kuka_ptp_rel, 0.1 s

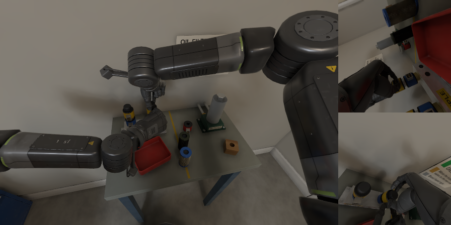R joints 121 18 -108 99 75 -80 98, 539 -43 961, -1 0 -100, 96 -29 -1, 27, tips 14 25 124, 24 67 125, 6 67 125, -10 41 59, -22 40 53. L joints 92 27 -104 123 -2 -57 15, 504 -46 927, 95 -1 -31, 1 100 0, 4, tips 15 -33 124, 16 -60 125, 7 -45 62, -10 -43 56, -22 -42 51. Torso joints 218. Base. Head -12 38. Camera 135 -18 1307, 69 -17 -70, -21 -98 3

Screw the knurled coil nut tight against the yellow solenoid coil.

R: PTP_REL {A1 -1.57, A2 3.56, A3 1.43, A4 0.46, A5 1.22, A6 6.34, A7 -13.32}
R: GRIP(27.8)
R: SET_ring({ring_x 0.0, ring_y -0.1, ring_z 2.0})
R: SET_little({little_x -0.3, little_y 0.0, little_z 0.9})
L: GRIP(0.0)
